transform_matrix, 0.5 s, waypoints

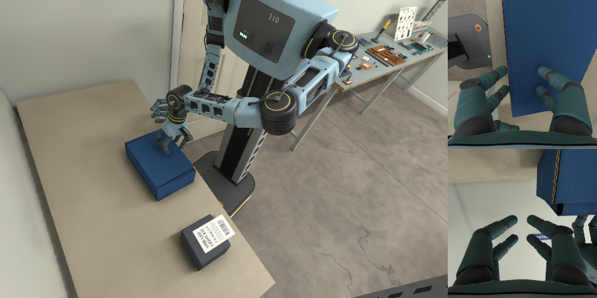R 376 -190 123, 98 -21 -7, 21 98 4, 14, tips 19 -15 131, 19 15 131, -19 15 131, -19 -15 131. L 422 -46 103, 9 -1 -100, 98 -17 9, 46, tips 19 31 131, 19 -31 131, -19 -30 131, -19 32 131. Base. Camera 832 366 811, -59 -29 -75, -64 74 21
right matrix: -0.057 0.214 0.975 0.376 0.055 0.976 -0.211 -0.190 -0.997 0.042 -0.068 0.123; gripper: 0.014; thumb: 0.019 -0.015 0.131; index: 0.019 0.015 0.131; middle: -0.019 0.015 0.131; ring: -0.019 -0.015 0.131
left matrix: 0.168 0.982 0.089 0.422 0.986 -0.167 -0.013 -0.046 0.002 0.090 -0.996 0.103; gripper: 0.046; thumb: 0.019 0.031 0.131; index: 0.019 -0.031 0.131; middle: -0.019 -0.030 0.131; ring: -0.019 0.032 0.131
base: 0.000 0.000 0.000

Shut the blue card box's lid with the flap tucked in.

right matrix: -0.062 0.216 0.974 0.376 0.053 0.976 -0.213 -0.189 -0.997 0.039 -0.072 0.123; gripper: 0.015; ring: -0.019 -0.016 0.131
left matrix: 0.169 0.983 -0.073 0.419 0.986 -0.168 0.014 -0.046 0.002 -0.074 -0.997 0.093; gripper: 0.047; thumb: 0.019 0.031 0.132; index: 0.019 -0.032 0.131; middle: -0.019 -0.033 0.131; ring: -0.019 0.029 0.131
